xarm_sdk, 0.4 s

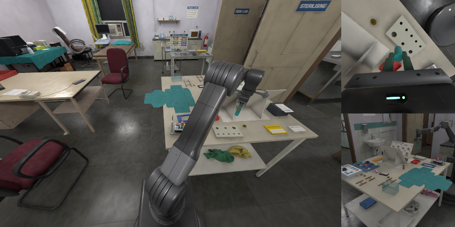R 482 -505 204, 0 0 -100, -75 66 0, 22. Base. Head -4 40. Camera -84 -9 674, 76 -5 -64, -7 -100 0
arm.set_servo_cartesian([481.8, -505.3, 204.3, -179.8, 0.1, -131.6])
arm.set_gripper_position(173)
base.move(0.0, 0.0, 0.0)
head.move(-4.0, 40.1)

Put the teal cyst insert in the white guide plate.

arm.set_servo_cartesian([490.5, -401.7, 207.9, -179.8, -0.1, -122.8])
arm.set_gripper_position(3)
head.move(-3.9, 40.1)
